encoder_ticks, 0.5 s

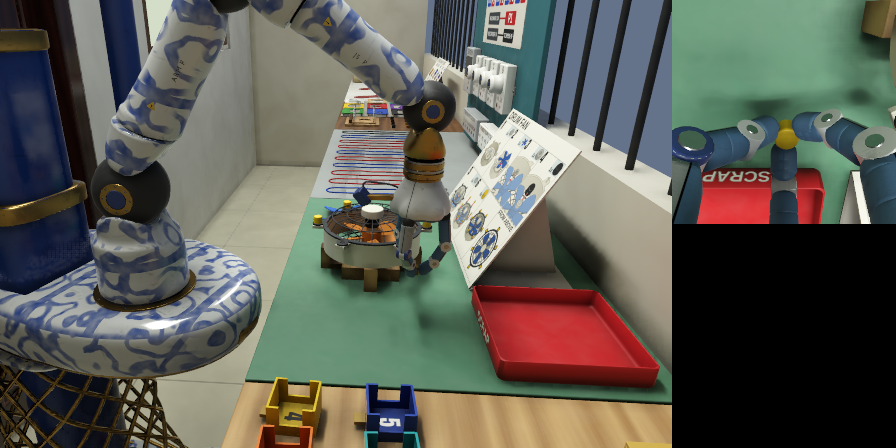R joints -18 23 2 105 -1 53 -57, 472 152 891, -1 0 -100, 21 98 0, 10, tips 0 -12 146, 13 7 146, -11 6 146. Torso joints 455. Base. Camera 613 -569 1256, -33 87 -38, 93 36 1
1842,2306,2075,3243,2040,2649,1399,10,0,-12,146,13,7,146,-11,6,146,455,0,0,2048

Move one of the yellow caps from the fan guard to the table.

1857,2420,2073,3235,2031,2536,1386,0,0,-2,140,-4,-3,136,4,-1,137,455,0,0,2048
